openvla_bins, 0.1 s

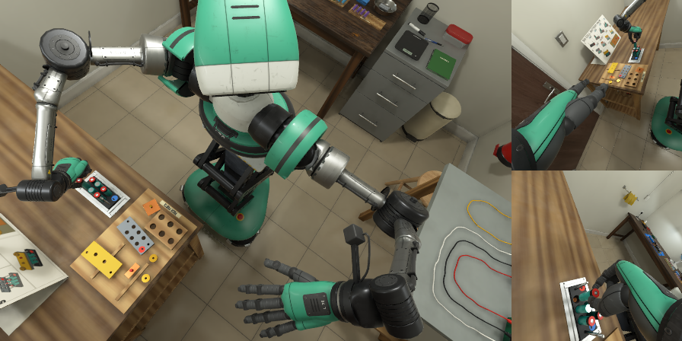R -549 30 812, -13 40 91, -15 -91 38, 5, tips 15 33 124, 16 61 125, 7 45 62, -10 43 56, -22 42 51. L 71 234 543, -10 21 97, 97 -19 14, 49, tips 69 -87 87, 34 -146 93, 6 -157 98, -23 -147 95, -49 -123 82. Base. Camera 1798, 14 -39 -91

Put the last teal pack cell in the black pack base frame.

127 130 134 127 128 128 0 128 128 128 128 128 128 128 128 128 128 128 128 128 128 128 128 128 128 128 128 128 131 128 128 128 128 128 128 128 128 128 128 128 128 128 128 128 128 128 128
